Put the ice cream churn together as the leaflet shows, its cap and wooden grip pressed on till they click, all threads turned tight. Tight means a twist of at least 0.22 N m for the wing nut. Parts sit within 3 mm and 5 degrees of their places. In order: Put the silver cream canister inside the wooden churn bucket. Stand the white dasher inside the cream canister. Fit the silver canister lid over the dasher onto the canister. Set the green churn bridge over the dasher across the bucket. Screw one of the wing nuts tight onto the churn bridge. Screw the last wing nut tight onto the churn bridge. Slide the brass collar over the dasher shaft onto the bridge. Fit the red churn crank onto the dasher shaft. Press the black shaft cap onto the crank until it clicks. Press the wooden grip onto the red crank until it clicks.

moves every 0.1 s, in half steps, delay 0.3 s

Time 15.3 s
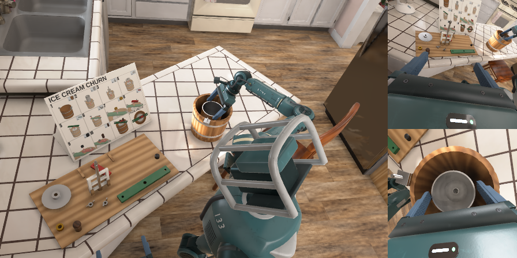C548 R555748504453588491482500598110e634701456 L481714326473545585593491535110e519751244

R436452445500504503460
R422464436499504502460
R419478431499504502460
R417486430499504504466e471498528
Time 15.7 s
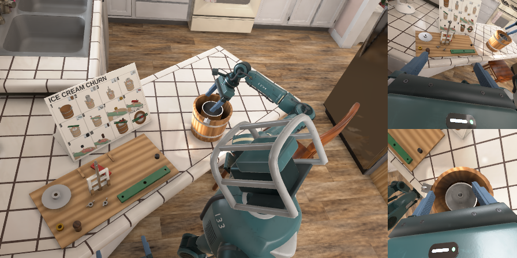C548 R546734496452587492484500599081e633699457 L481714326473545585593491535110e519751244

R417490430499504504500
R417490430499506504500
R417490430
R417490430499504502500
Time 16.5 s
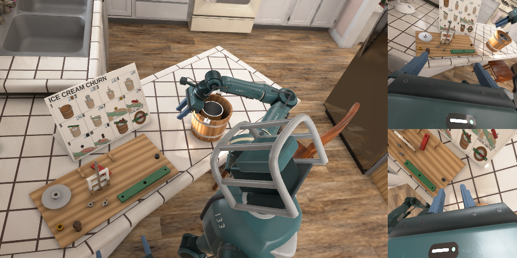C548 R510728466448586495491500600038e612695473 L481714326473545585593491535110e519750244

R417490430499506504500
R419490431499506504500
R419490431499506502500
R417490430499504502500
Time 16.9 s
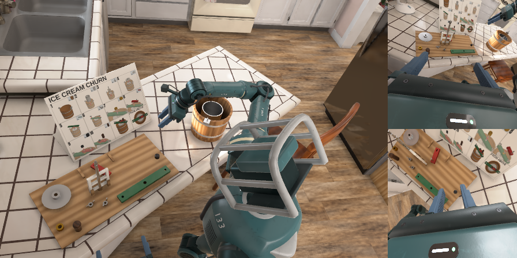C548 R492726451446584497494500600038e588698481 L481714326473545585593491535110e519750244

R417490430499504504500e375504486
R418490428500506503500e380496477
R418488428500506503500
R417490430500504503500
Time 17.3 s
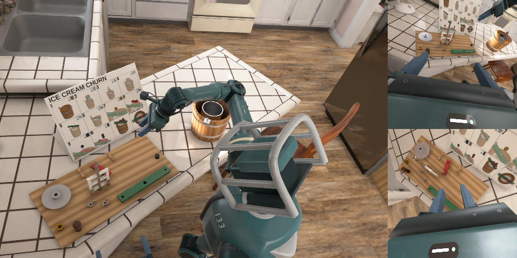C548 R474724435445584499498500600038e560701481 L480714326473545585593491535110e519750244

R419490431501504506500
R420490432501504506500
R427494437500504503500
R436500445500504503500
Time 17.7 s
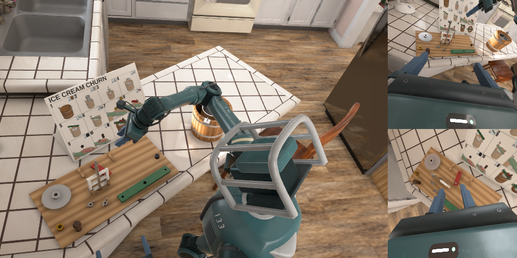C548 R457721420443582501502500600038e536700471 L481714326473545585593491535110e518751244

R454514461
R470526477499502502500
R485534490
R495532497
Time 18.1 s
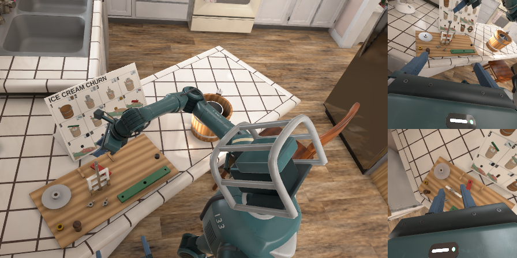C548 R443722408442582503505499600038e522700460 L480714326473545585593491535110e519751244

R500526500
R502516501
R502510501
hold
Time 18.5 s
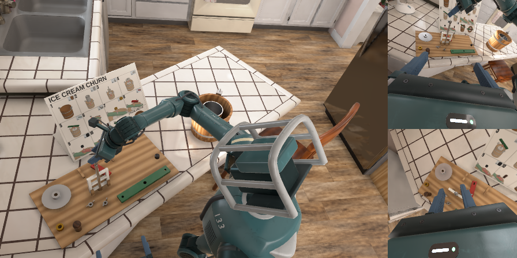C548 R441728406442582503505500600038e521703459 L481714326473545585593491535110e519751244

hold
hold
R498510503
R495522507500500503500
R495536507
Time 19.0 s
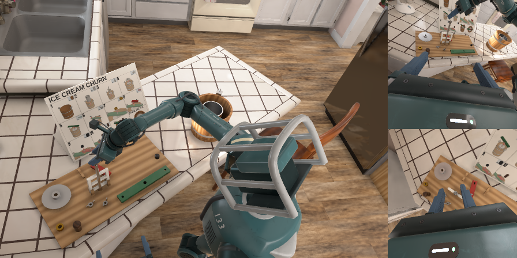C548 R441730407442582503505500600038e521704459 L481714326473545585593491535110e519751244

R497546505500500500500
R497548500
R498546499
R500540500
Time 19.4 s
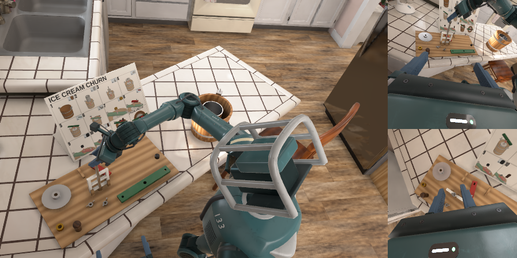C548 R440737408441581503505500600038e522707460 L481714326473545585593491535110e519751244

R502534501
R500524500
R500516500
R500508500
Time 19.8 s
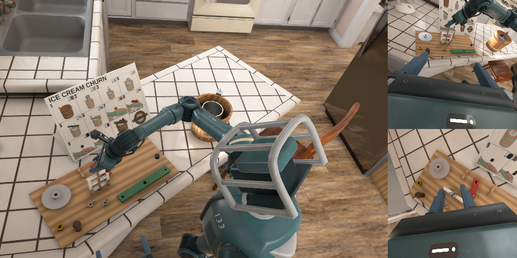C548 R440745408442581503505500600038e523711460 L481714326473545585593491535110e519751244

hold
hold
R500500500500500500463
hold
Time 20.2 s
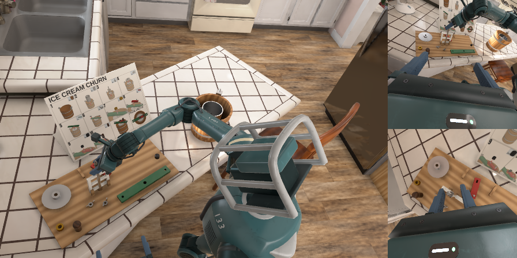C548 R440748408442581503505500600038e523712460 L481714326473545585593491535110e519751244

hold
hold
hold
hold
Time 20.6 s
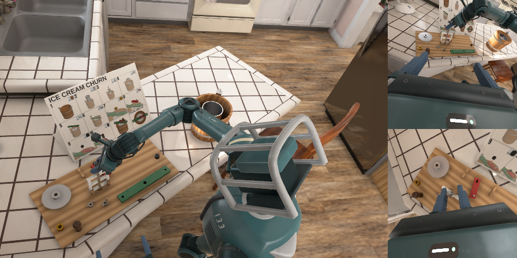C548 R440748408442581503505500600016e523712460 L481714326473545585593491535110e519751244

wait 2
R500484500e497482500
R500466500e494476498
R500438500
R503420502500500503500
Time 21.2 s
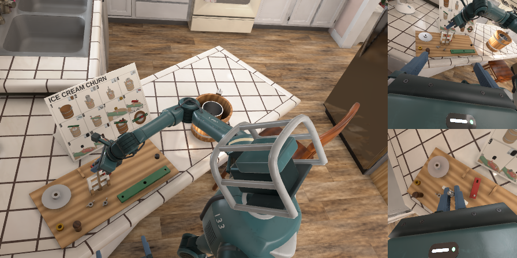C548 R440748408442581503505500600012e523711461 L481714326473545585593491535110e519751244

R514418512500498507500
R531430526501496513500
R551448545501494520500
R568462560500490524500
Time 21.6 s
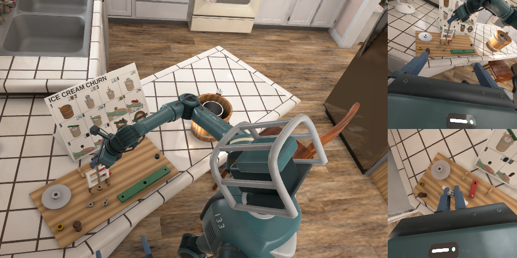C548 R441734408441580503505500600012e524705462 L480714326473545585593491535110e519751244

R577470568500488524500
R579470569500490524500
R580472568500490522500
R580472568500488517500
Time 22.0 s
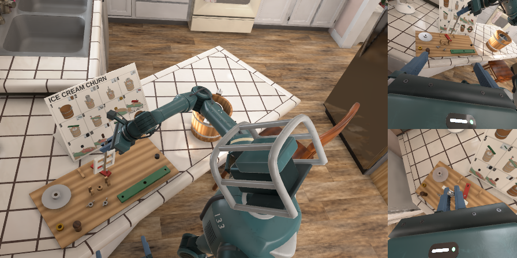C548 R453723419429570500499500600012e544704475 L481714326473545585593491535110e519751244

R581472569500488514500
R581474569498490513500
R581474569499490512500
R581474569500488507500e646472462
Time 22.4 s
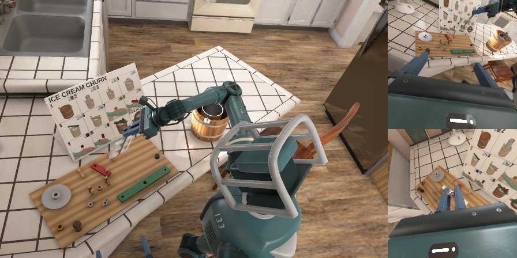C548 R470717434420559493491500600012e577701482 L481714326473545585593491535110e519751244

R583474570501490506500e626484451
R582474572500490503500e608502451
R583476570500490500500
R583476570500488497500
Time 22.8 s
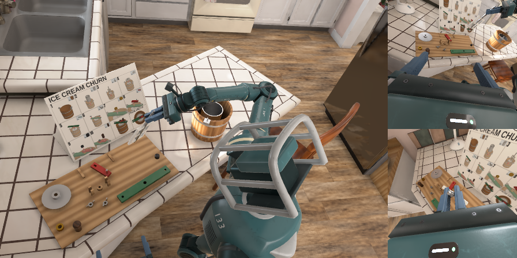C548 R488712449416553486483499598012e608695475 L481714326473545585593491535110e519751244

R584476568501488496500
R584476568502488494500
R586480569502488490500
R586480569505488486500e510510492
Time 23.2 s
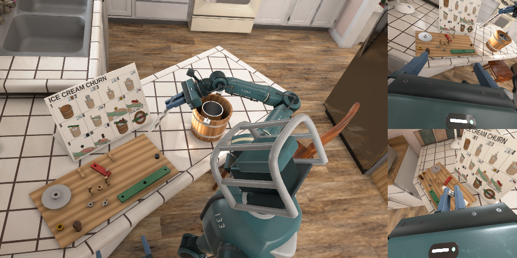C548 R506706464418553479475499597012e624698465 L481714326473545585593491535110e519751244

R586480569506488485500e502504501
R587480571505490482500e497498505
R587482571508490479500
R587482571509488477500
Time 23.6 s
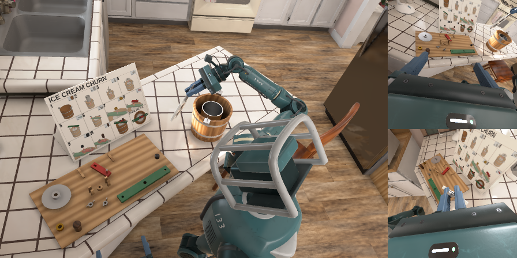C548 R525702478424560474467499594012e627700463 L481714326473545585593491535110e519751244

R581484566509490477500
R574490559509492477500e481468513
R557508544506492480500e494464501
R539524532505494486500e502466494
